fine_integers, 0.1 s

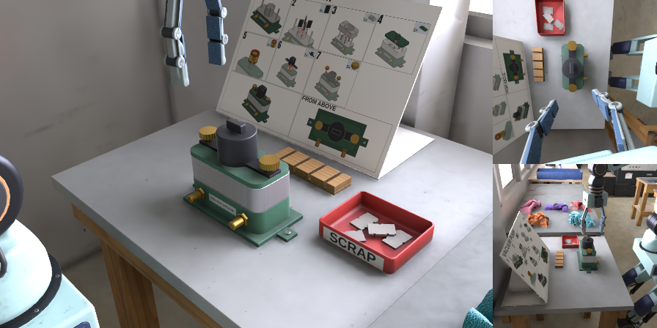R 402 70 238, 0 1 -100, -97 -26 0, 80. Camera -55 -538 513, 57 64 -51, 73 -68 -5
40234,6962,23776,-24876,19152,97,8014

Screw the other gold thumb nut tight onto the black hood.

40235,6963,23576,-24892,19153,108,8008
